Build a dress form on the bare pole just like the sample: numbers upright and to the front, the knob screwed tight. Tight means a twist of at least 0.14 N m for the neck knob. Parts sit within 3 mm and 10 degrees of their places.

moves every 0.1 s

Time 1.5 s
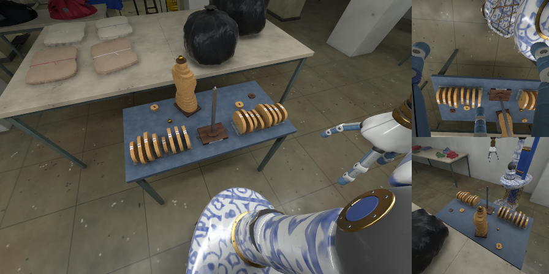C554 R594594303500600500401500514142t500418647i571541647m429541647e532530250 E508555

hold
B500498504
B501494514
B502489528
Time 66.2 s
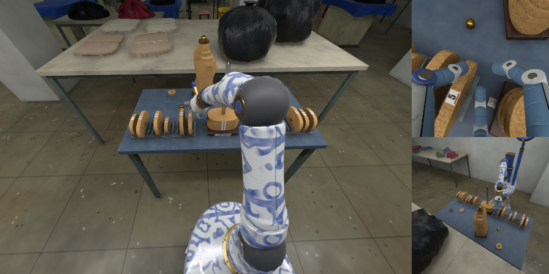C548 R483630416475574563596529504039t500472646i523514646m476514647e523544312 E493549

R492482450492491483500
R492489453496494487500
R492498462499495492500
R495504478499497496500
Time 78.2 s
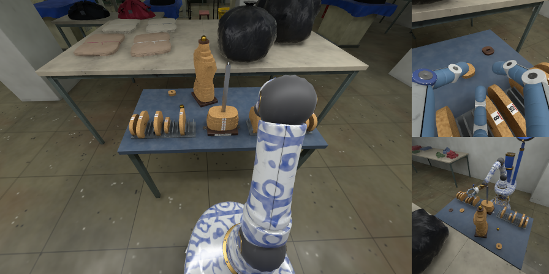C548 R584619426544537582573539443039t500473646i524514647m476514647e534544312 E493549

R547518522479488489500
R544514514478487491500
R542509505478486493500
R540501493478484495500
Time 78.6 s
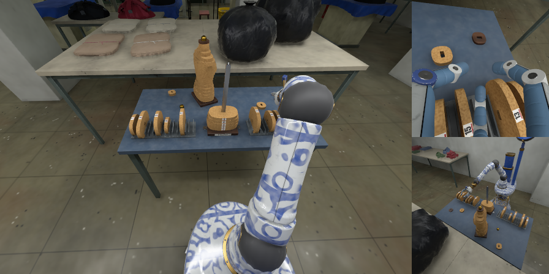C548 R602625430534558574587511451039t500473646i524514647m476514647e548550318 E493549

R539494484479482497500
R540492475482480499500
R540493468485478502500
R540496462488476504500
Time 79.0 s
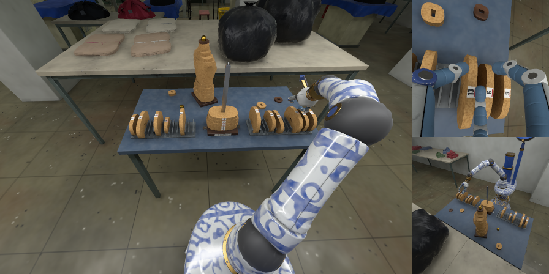C548 R618623418514576563598500478039t500473646i524514647m476514647e571553309 E493549

R538500460491475506500e552525476
R533506464495477507500
R526511472498482506500
R515512485499489504500
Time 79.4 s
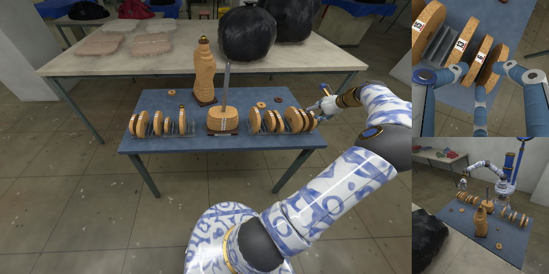C548 R630626404490581558599506508039t500473646i524514647m476514647e589563301 E493549

R507511496
R501506501500498501500
hold
R500500500
hold
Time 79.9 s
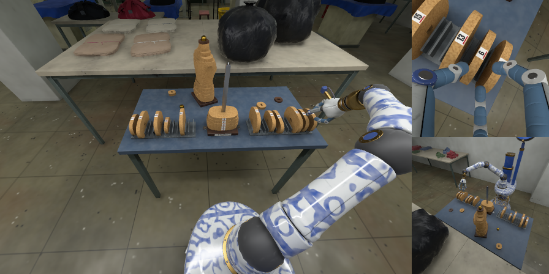C548 R631628404487581558599508511039t500473646i524514647m476514647e592567302 E493549

R500501500
R500505501500501501500
R499510502
R499514504
